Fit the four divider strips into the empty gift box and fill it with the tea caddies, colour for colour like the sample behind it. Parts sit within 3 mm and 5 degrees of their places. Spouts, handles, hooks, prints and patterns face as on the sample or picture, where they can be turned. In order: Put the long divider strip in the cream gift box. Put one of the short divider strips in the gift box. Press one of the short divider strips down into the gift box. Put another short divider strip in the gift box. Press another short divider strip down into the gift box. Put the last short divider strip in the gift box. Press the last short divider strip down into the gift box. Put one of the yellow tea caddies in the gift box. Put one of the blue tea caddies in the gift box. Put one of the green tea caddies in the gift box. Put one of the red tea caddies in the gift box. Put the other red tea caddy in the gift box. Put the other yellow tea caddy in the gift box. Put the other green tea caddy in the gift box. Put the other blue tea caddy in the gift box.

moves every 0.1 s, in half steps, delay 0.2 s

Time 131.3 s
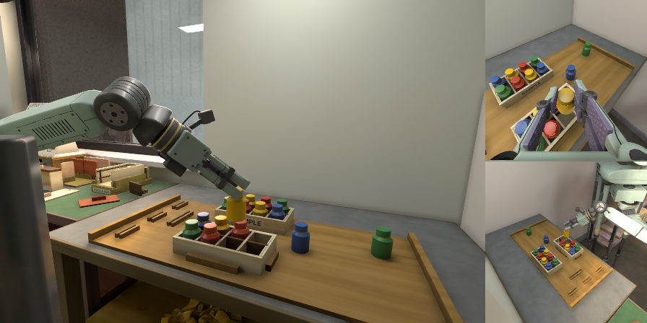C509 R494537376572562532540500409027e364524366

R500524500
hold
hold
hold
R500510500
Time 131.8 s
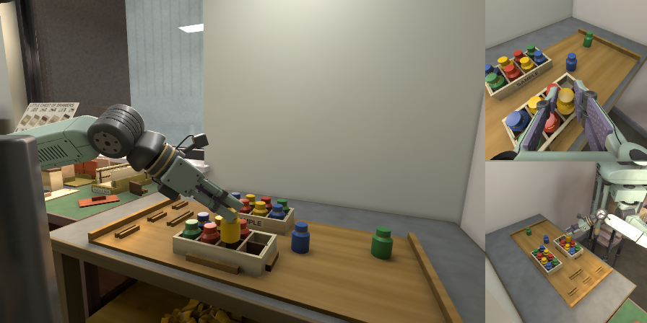C509 R492546375572562531540500408027e361531364

R503522499
R503530499
R500534500
R498532499
R498530499
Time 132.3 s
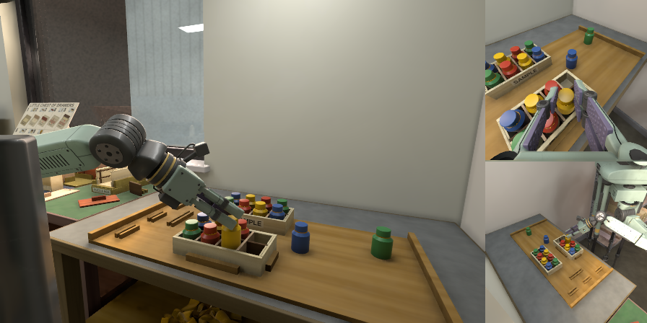C509 R493551375572562532540500408027e361533364

R500520500
R500510500500500500510
R500504500500500500508
R500502500
hold
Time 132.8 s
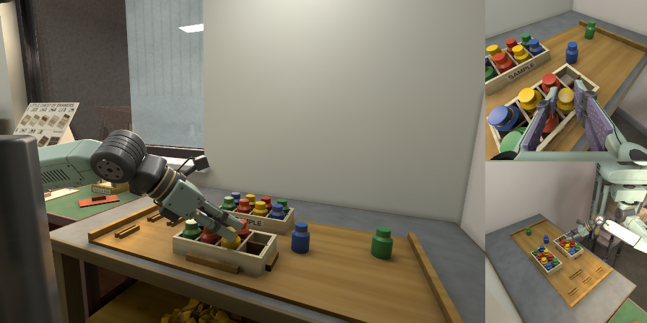C509 R493557375572562531540500408029e360537363

hold
hold
R502488501500500500517
R506476501
R523474503
R545478505
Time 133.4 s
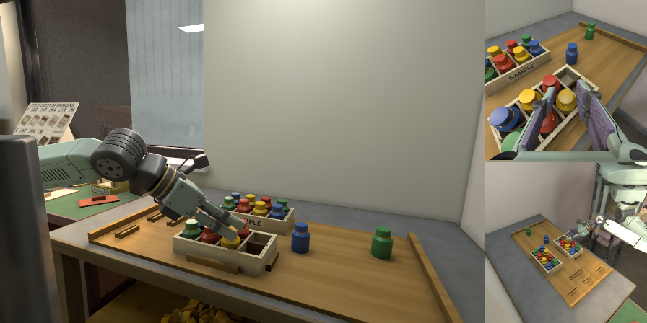C509 R493555375572562532540500408039e360537363

R572484505500498500500
R590486508500496500500
R597490509501496498500
R598492510501496498500
R603492510501496498500
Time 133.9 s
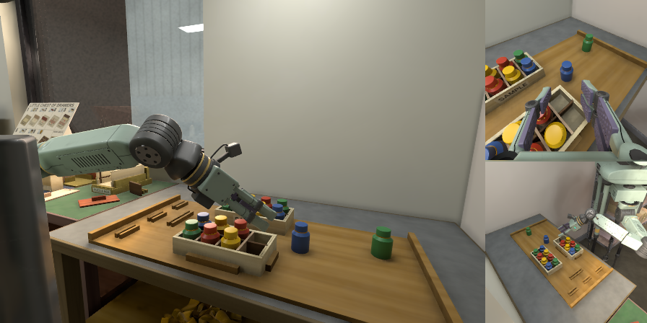C509 R510550377571562533542500409053e377530374

R605492511501496498500
R603494510501496498500
R601494509501496498500
R600494511501496498500
R598496510501496498500
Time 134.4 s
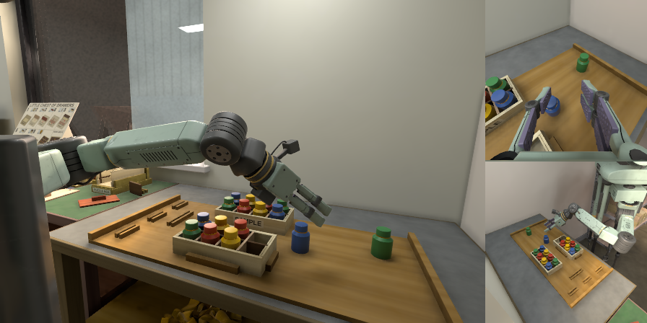C509 R538548379571561535545500411053e406526383

R601496509
R601498509502498496500
R594502510502496496500e587494484
R582506511501496498500
R554510508
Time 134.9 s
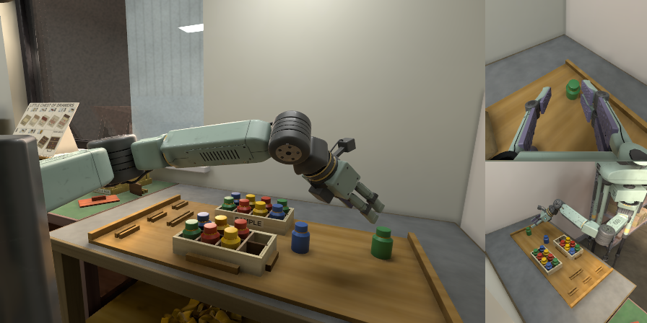C509 R566547382570560538547500412053e434524382

R531516505
R514512503
hold
hold
hold
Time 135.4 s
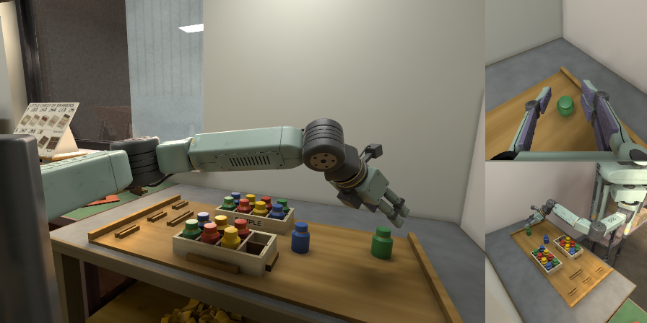C509 R577550383570560539549500413053e446525379

R499516502
R499530502500498500500
R499536502
R500532500500500500460
R500522500500500500460
R500512500500500500460
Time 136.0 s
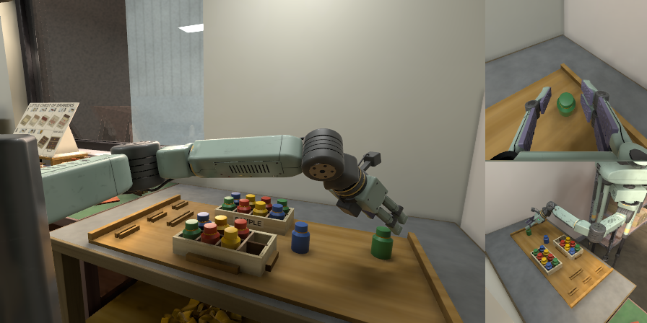C509 R577555383570560539549500413053e446527379

R498506499500500500460
R500502500500500500461
hold
R500500500
hold
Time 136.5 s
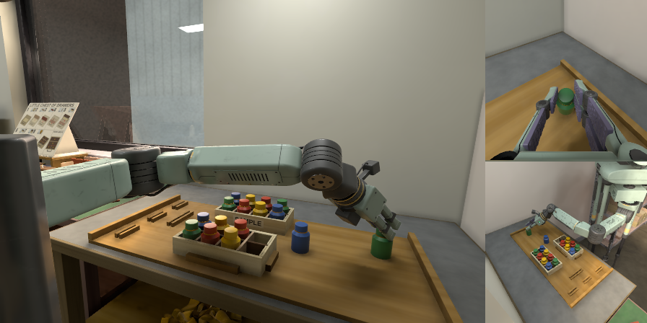C509 R577558383570560539549500413028e446529379

hold
R500482500
R496464500
R483448498500498500500
R465440498501496498500
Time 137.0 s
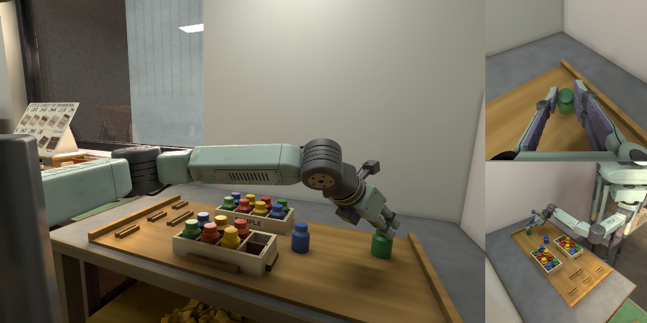C509 R577557383570560539549500413027e446529379

R440446499500492500500
R418456498500488500500
R404468498500486500500
R400478498499486502500
R398486497499486502500e420482506
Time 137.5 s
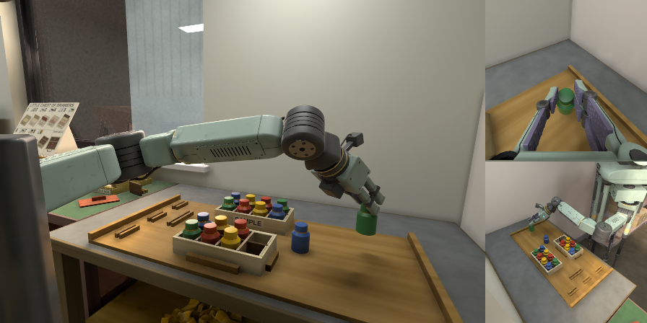C509 R564543383568559543554500416027e437521381

R396490496499486502500e420482502
R398492497500486500500
R395494498500486500500
R398500497499486502500
R401508496499486502500
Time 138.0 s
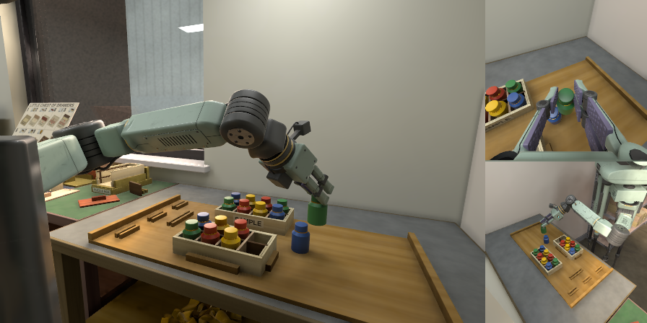C509 R536539382562559552564500423027e415518383

R410518497499486502500
R427528498499488502500
R455534500
R478534500
R494520499
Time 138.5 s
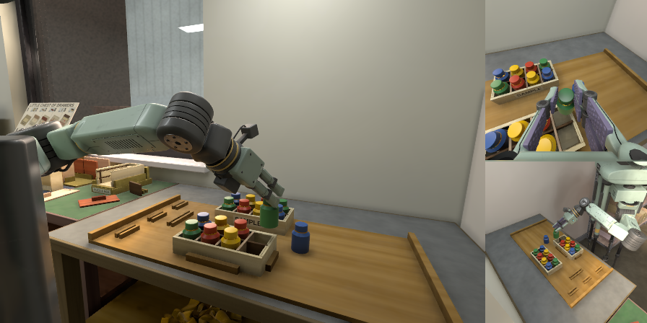C509 R512542381555560558573500431027e395519380

hold
hold
hold
R500510500
R500522500
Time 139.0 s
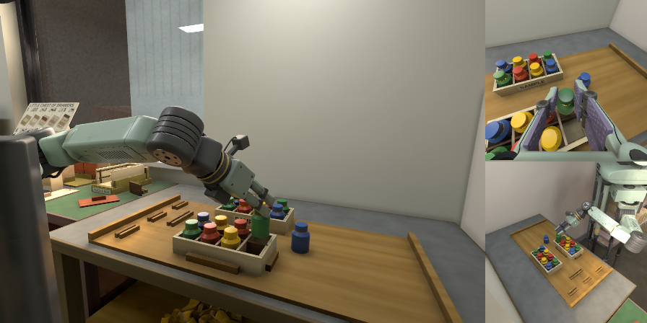C509 R509546381554560559573500432027e393522380

R500530500
R500532500
R500532500
R500530500
R500520500
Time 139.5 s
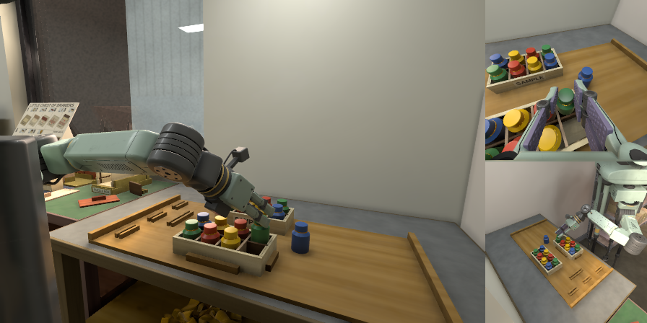C509 R509553381554560559573500432027e392525380

R500512500500500500510
R500504500500498500508
hold
R500500500500500500500
hold
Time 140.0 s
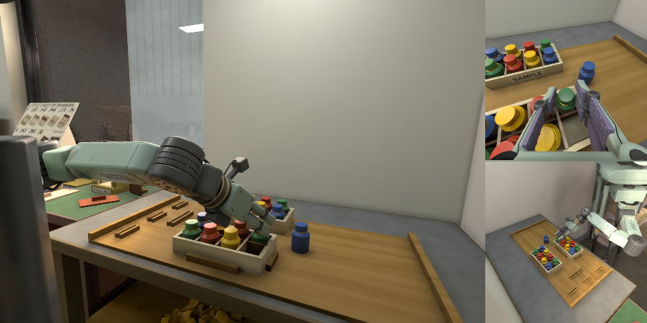C509 R509557381554560559574500433036e392528380

hold
hold
R500488500
R504474500
R521468504499504502500
R539470511498508504517
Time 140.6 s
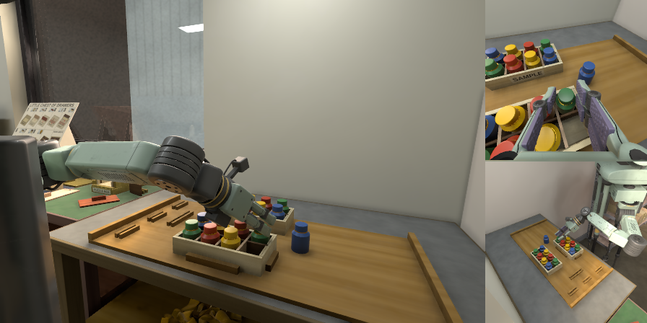C509 R509556381554560559574500432036e392527380

R563472517496510503500
R578478519496514503500
R580486519495514504500
R568494517496512503500e549486505
R546506512499508502500e532494503
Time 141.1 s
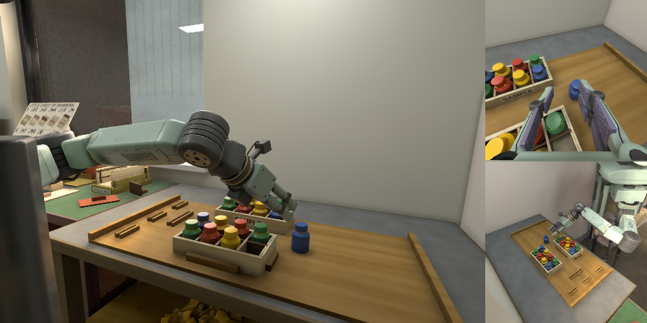C509 R522549384557563553568500427048e403523382

R521514506500504500500e514510503
R508512502500502500500
hold
hold
hold
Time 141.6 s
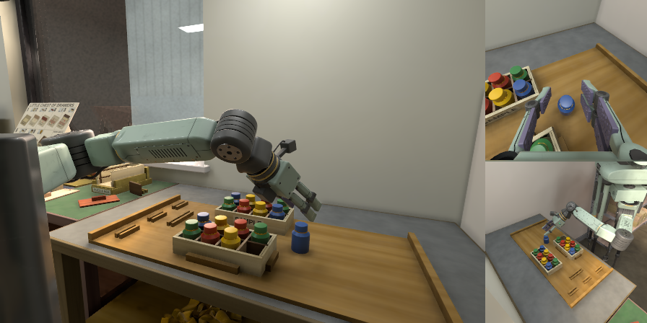C509 R532550387559565548564500423053e411523383

R500516500
R502532501
R502536501
R500532500500502500460
R498522499500502500460
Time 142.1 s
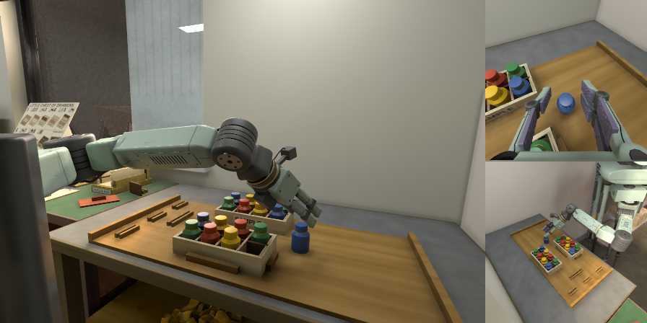C509 R533554387559565549563500423053e411524383

R498512499500500500460
R500504500500500500460
R500500500500500500461
hold
hold
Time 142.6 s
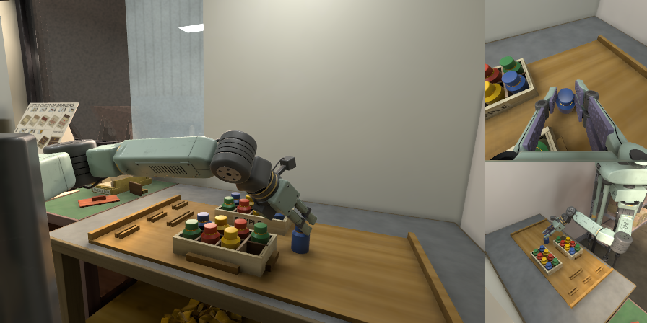C509 R533558387559565548563500422028e410527384

hold
hold
R500482500
R498462499
R487444491500498500500
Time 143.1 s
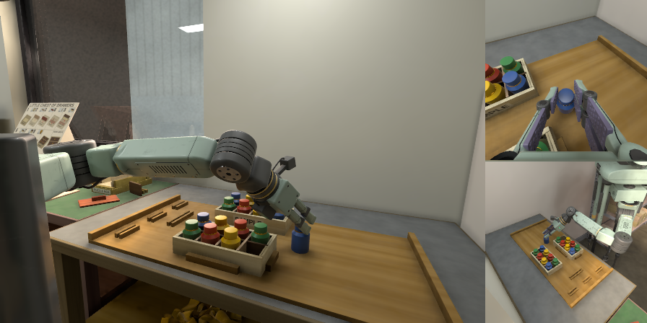C509 R533558387559565548563500422027e410527384

R471432483500494500500
R450434470500492500500
R433442459500490500500
R423450454500488500500
R421460453499488502500
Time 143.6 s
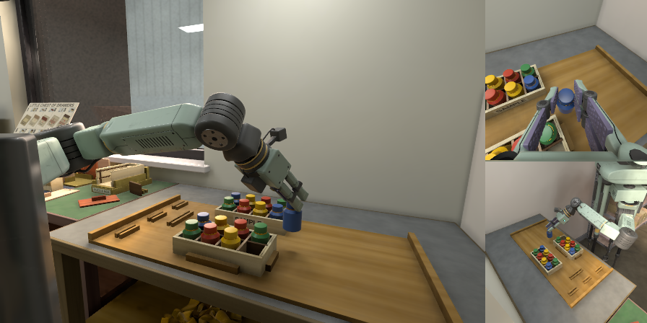C509 R525542382557564551566500425027e407519382

R431480458499490502500
R445502467500492500500
R462530478500494500500
R478552486499496502500
R490554493
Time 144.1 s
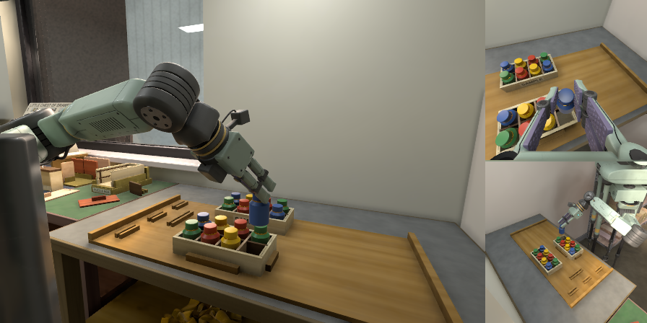C509 R506536371553564556573500431027e396513379

R497540496
R500522500
hold
R500500500
hold
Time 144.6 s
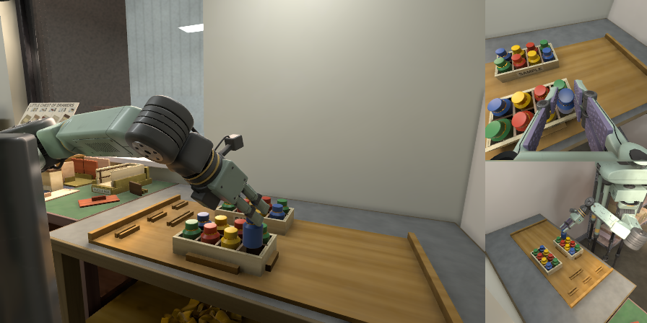C509 R504547370551565556573500432027e394517380

R500500500
R500510500
R500520500
R500528500
R500534500
R500534500
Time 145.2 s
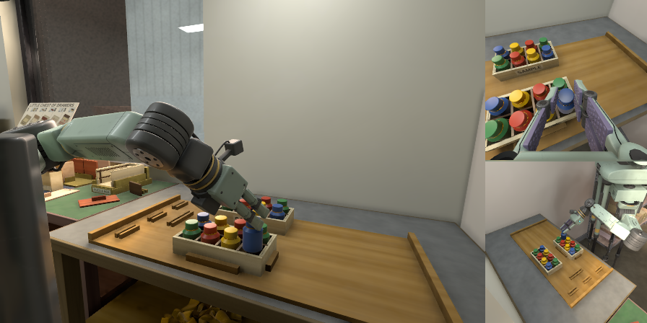C509 R505549370552565556573500432027e394518380

R500528500
R498518499
R500510500500500500510
R500504500500500500508
R500502500
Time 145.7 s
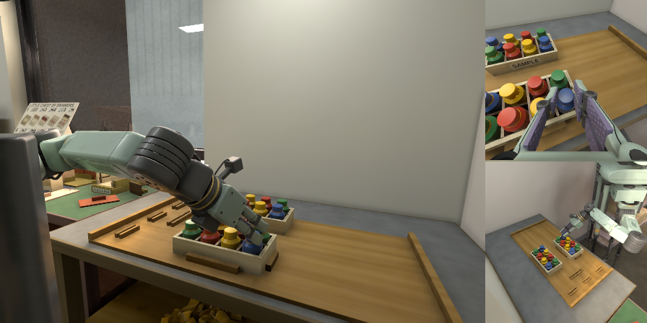C509 R504557370552565556573500432027e394522380

hold
hold
hold
R500486500
R500470500
R499456497
